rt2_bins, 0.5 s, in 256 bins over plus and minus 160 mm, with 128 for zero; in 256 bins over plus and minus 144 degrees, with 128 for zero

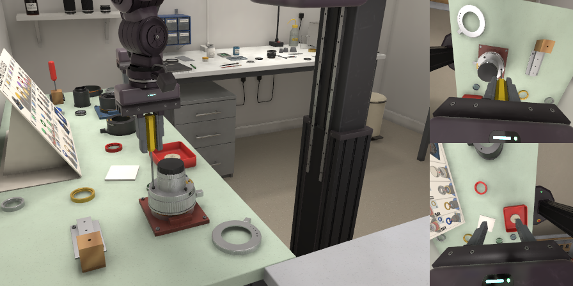R 386 -199 181, 0 0 -100, -100 1 0, 62. L 445 105 169, 0 0 -100, 100 5 0, 20. Base. Camera 611 774 471, -38 -84 -40, -91 41 1

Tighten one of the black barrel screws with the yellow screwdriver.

0 128 128 128 128 128 128 111 130 126 128 128 128 71 255 128 128 128
